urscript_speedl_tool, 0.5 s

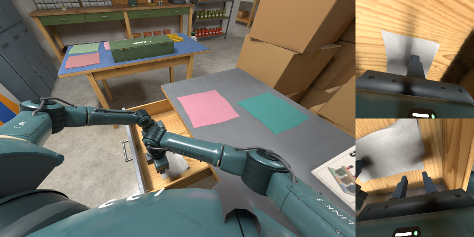R -74 557 258, -1 100 2, 39 2 -92, 39. L -86 611 433, 31 94 13, 87 -34 37, 0. Base. Head 18 46. Camera 1281, 0 72 70, 100 0 0

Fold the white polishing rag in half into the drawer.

speedl(in_tool([0.007, 0.004, 0.027, -0.02, 0.01, 0.00]), a=5) # right
rq_move(164) # right
speedl(in_tool([0.000, 0.000, 0.000, 0.00, 0.00, 0.00]), a=5) # left
rq_move(254) # left
set_base([0.000, 0.000, 0.000])
set_head([0.00, 0.00])
